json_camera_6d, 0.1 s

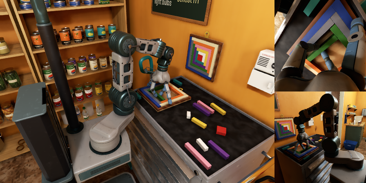R 129 15 1045, -9 87 48, 88 -16 45, 15, tips 0 -17 157, 115 0 145, 0 17 157, -115 0 145. Base. Camera 1567, -2 -84 -54
{"arm": {"position": [0.129, 0.015, 1.045], "rotation": [-0.473, -0.459, 0.752, 0.877, -0.162, 0.452], "gripper": 0.015, "thumb": [0.000, -0.017, 0.157], "index": [0.115, 0.000, 0.145], "middle": [0.000, 0.017, 0.157], "ring": [-0.115, 0.000, 0.145]}, "base": [0.000, 0.000, 0.000]}

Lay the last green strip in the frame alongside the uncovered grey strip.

{"arm": {"position": [0.129, 0.011, 1.042], "rotation": [-0.477, -0.461, 0.748, 0.874, -0.163, 0.457], "gripper": 0.016, "thumb": [0.000, -0.018, 0.157], "index": [0.115, 0.000, 0.146], "middle": [0.000, 0.019, 0.157], "ring": [-0.115, 0.000, 0.145]}, "base": [0.000, 0.000, 0.000]}
